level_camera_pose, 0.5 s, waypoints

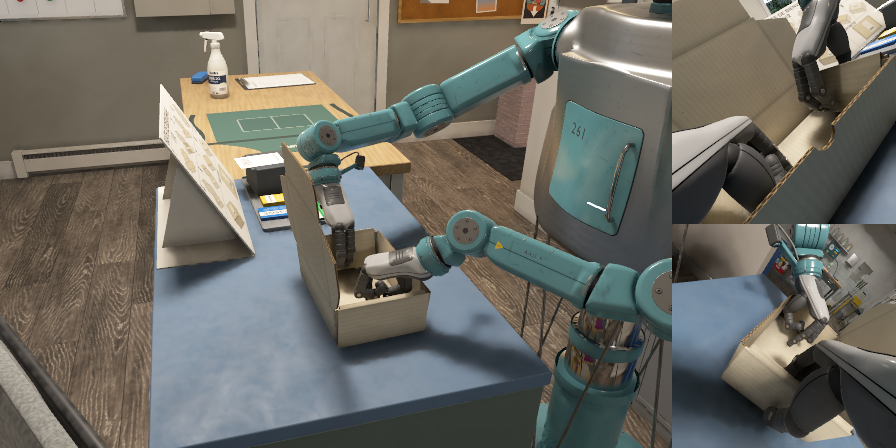R 7 547 953, 0 100 0, 25 0 -97, 29, tips 16 27 124, 21 70 125, 4 72 125. L 62 565 821, -24 96 17, 97 24 -1, 0, tips 21 -44 81, 17 -50 125, 6 -43 75. Base. Camera 1430, 0 45 89, 100 0 0
R502637488500600500525500403029t500500500i500500500m500500500 L516641455476596517597524499000t500500500i500500500m500500500 B500500500

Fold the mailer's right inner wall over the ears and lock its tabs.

R501638489502600493525493403010t500507499i499491499m500496499 L516643455478596517597523499000t501500501i500504498
